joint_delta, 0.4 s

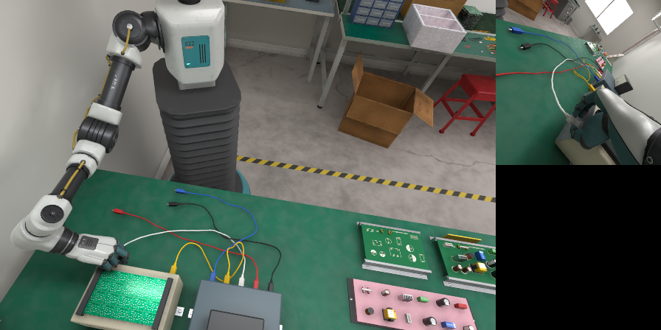R joints 42 28 59 67 -93 -91, 562 -351 73, 20 9 -98, 18 98 13, 18, tips 15 31 123, 23 60 122, 7 67 124, -10 40 66, -21 39 60. Torso joints 332. Base. Camera 894 -104 870, -58 23 -78, 28 96 8

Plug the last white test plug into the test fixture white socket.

R500501501500499499508t500495501i501506501m499501502r500500500l500500500 B500500500
